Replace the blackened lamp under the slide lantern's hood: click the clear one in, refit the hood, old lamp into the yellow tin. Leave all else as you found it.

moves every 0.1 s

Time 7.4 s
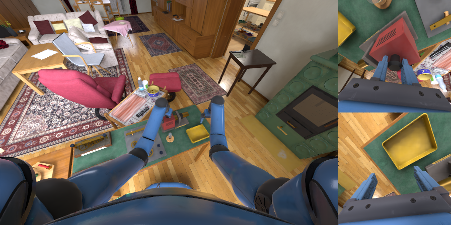C552 R573687374500600500400500499094e561640296 L496679384514594531408501539035e461641292

L500468500
R500499500500501500460 L500457499
R497499500499504501460 L500450499
R494499500497507501460 L503449496501500500500
R490498500496511502460 L513458484505500498500
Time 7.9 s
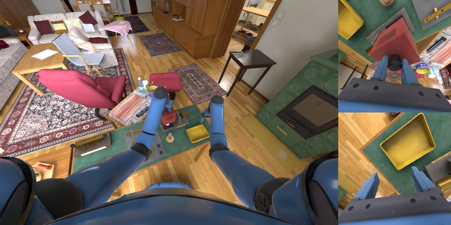C552 R572687374499600498400499505075e561639297 L496656383514594532408500539035e463637297

R487497501495515503500 L523471471509500496500
R485497501494517504500 L529483462507500496500
R485496501494517504500 L532491458504499497500
R486496502495517503500 L532499456501499498500
R486498502495517503500 L531505457
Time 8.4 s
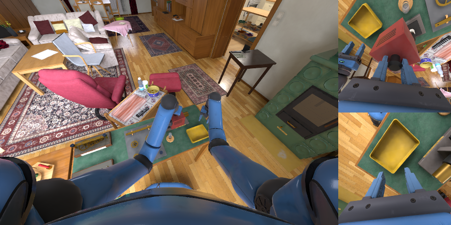C552 R565685375492599490406495533050e560635303 L510647366518589541408501538035e467643285

R485498502494517504500 L529515460498500500500
R484497502494517504500 L526526463496500501500
R485496502494517503500 L521537469495500502500
R485497502494517503500 L516543475495500503500
R485497502494517504500 L512546479495500503500
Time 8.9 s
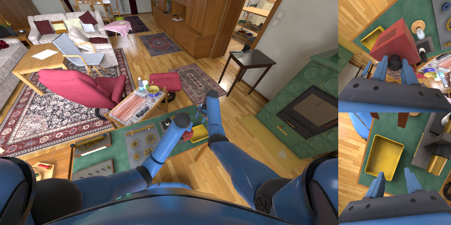C552 R556684376480596482424496564050e559632307 L524664345516592535407501538035e468648272

R485497502495517504500 L509545484496500503500
R486497502495517503500 L505539491
R486497502494516503500 L502532496
R488497502495513503500 L500522499
R492498502497509502500 L499513499499500500500
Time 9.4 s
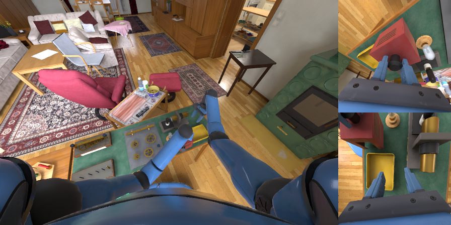C552 R549683377469593480447500585050e559630309 L527684341513594532407500538035e465650267

R496499501499505501500 L499505500
hold
hold
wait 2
L500499499500500500521
hold
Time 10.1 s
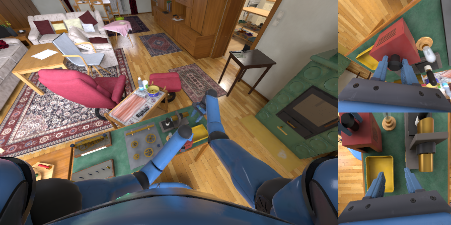C552 R548682378467592481450500587050e559630309 L527685341513594531407500538035e465650267

hold
hold
hold
L500500500
L500499500
L499491497
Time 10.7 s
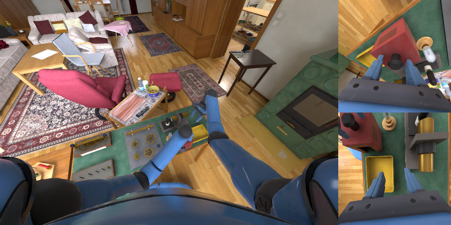C552 R548682378467592481450500587050e559630310 L527685341513594531407500538056e465650267

R498500500 L497481495500501500494
R491499500500502501500 L496473495500505500500
R481498501500504502500 L494470496499509501500
R468497504499506502500 L484477501498512501500
R459496505499508503500 L471488507497515501500
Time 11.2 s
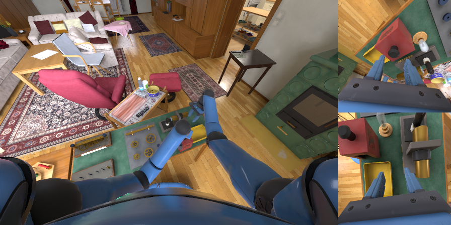C552 R539682379464592482455500589050e556630310 L523672340516594528413500549050e464649269

R453495506499509503500 L460497511497516502500
R452496506499510503500 L456502513498515502500
R453495506499510504500 L462511511498515502500
R453495505499510504500 L472520507498515502500
R455496505499509504500 L485522503499512502500
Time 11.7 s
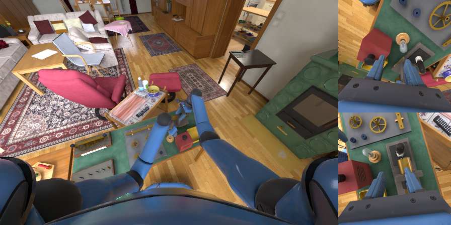C552 R517680381457589487471500596050e548630309 L505675345520596519429501570050e457651269

R458496505499509504500 L494518501499509502500
R467497504499507503500 L498511500
R477498503500505502500 L499503501500501500500
R489499501
hold
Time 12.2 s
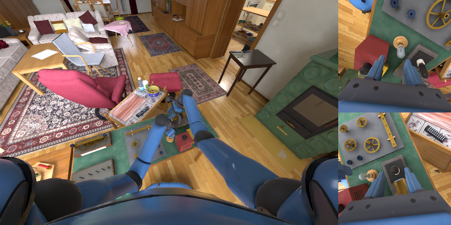C552 R498679384451587492483500599050e542629310 L501682345521597516437501578050e456651268

hold
hold
R500499500
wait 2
R500499500 L500500499
hold
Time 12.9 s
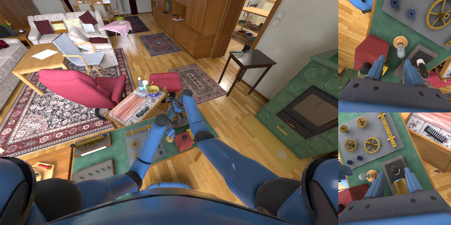C552 R498678384451587492483500599050e542629310 L501681345520597516437501577050e456651268

hold
hold
R497507499500500500492
R495516499
R493524498
